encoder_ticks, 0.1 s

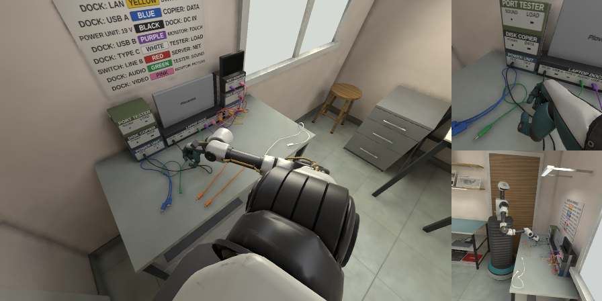R joints -12 47 106 51 -43 36, 439 -371 866, 14 48 -87, 96 -29 -1, 10, tips 18 29 107, 18 64 108, 6 43 74, -10 40 66, -21 39 59. Torso joints 396. Base. Head -56 48. Camera 40 -71 1496, 36 -55 -75, -83 -56 1
1916,2587,3256,2634,1557,2461,10,18,29,107,18,64,108,6,43,74,-10,40,66,-21,39,59,396,0,0,2048,1410,2596

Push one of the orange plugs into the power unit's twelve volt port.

1823,2687,3303,2759,1627,2385,10,18,29,107,18,65,108,6,43,74,-10,41,66,-21,39,59,396,0,0,2048,1411,2596
